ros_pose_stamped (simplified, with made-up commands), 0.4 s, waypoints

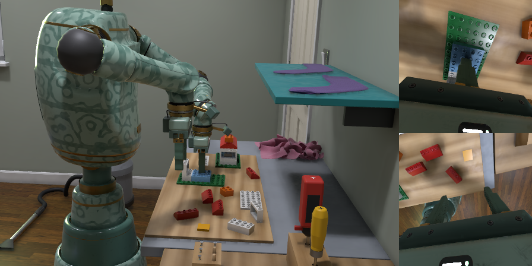R 323 -331 189, 1 0 -100, 0 -100 0, 75. L 361 0 51, 1 -1 -100, -3 -100 1, 0. Base. Camera 432 -1426 551, -6 97 -25, 100 6 2
right_pose: {position: {x: 0.3226, y: -0.3314, z: 0.1889}, orientation: {x: 1.000, y: 0.000, z: 0.006, w: 0.001}}
right_gripper: {position: 0.0750}
left_pose: {position: {x: 0.3612, y: 0.0002, z: 0.0510}, orientation: {x: 1.000, y: -0.016, z: 0.007, w: 0.007}}
left_gripper: {position: 0.0000}
base: {forward: 0.0000, left: 0.0000, turn_left: 0.000}

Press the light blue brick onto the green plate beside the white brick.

right_pose: {position: {x: 0.3245, y: -0.3315, z: 0.1885}, orientation: {x: 1.000, y: 0.000, z: 0.005, w: 0.001}}
left_pose: {position: {x: 0.3600, y: 0.0026, z: 0.0328}, orientation: {x: 0.999, y: -0.017, z: 0.022, w: -0.017}}
left_gripper: {position: 0.0002}
base: {forward: -0.0001, left: -0.0001, turn_left: 0.000}
